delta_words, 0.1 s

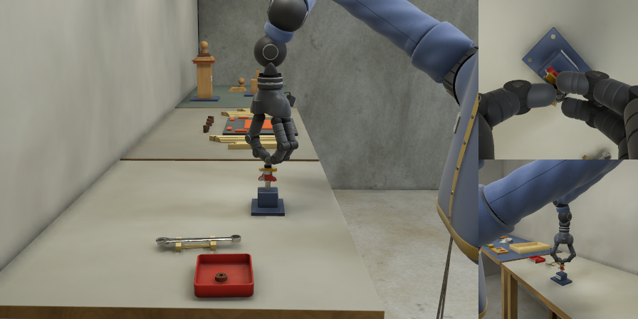R 72 321 1312, 0 100 0, 66 0 -76, 2, tips 0 -14 158, 15 7 158, -15 14 161. Base. Camera 440, 0 23 97, 100 1 0

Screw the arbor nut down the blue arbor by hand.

R right 1 near 3 cw 23 close 2t500504498i500501500m500494497 B500500500
